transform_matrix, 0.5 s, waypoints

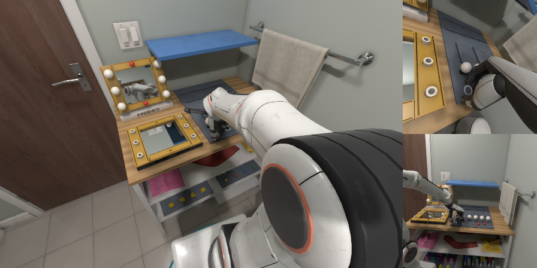R 524 -125 29, -1 1 -100, 82 -57 -1, 36, tips 22 38 177, 34 96 178, 9 94 178, -14 57 94, -31 56 84. Base. Head -20 45. Camera 17 129 584, 67 -24 -71, -34 -94 0
matrix: 0.566 0.824 -0.008 0.524 0.824 -0.566 0.006 -0.125 0.001 -0.010 -1.000 0.029; gripper: 0.036; thumb: 0.022 0.038 0.177; index: 0.034 0.096 0.178; middle: 0.009 0.094 0.178; ring: -0.014 0.057 0.094; little: -0.031 0.056 0.084
base: 0.000 0.000 0.000
head: -0.342 0.784

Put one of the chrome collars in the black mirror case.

matrix: 0.567 0.824 -0.012 0.523 0.824 -0.567 0.006 -0.125 -0.002 -0.013 -1.000 0.027; gripper: 0.013; thumb: 0.022 0.046 0.176; index: 0.033 0.090 0.178; middle: 0.009 0.089 0.178; ring: -0.014 0.057 0.092; little: -0.030 0.056 0.083
head: -0.341 0.784
